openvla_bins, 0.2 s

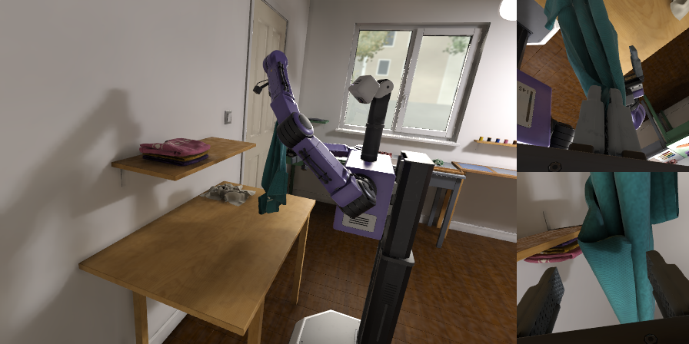R 129 -66 1330, -72 29 -63, 69 26 -67, 82. L 89 -239 1161, 13 80 58, -28 -53 80, 7. Base. Camera 638, 7 -95 -29

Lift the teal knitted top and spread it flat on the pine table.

124 131 121 128 129 128 219 128 128 128 128 128 128 12 128 128 128
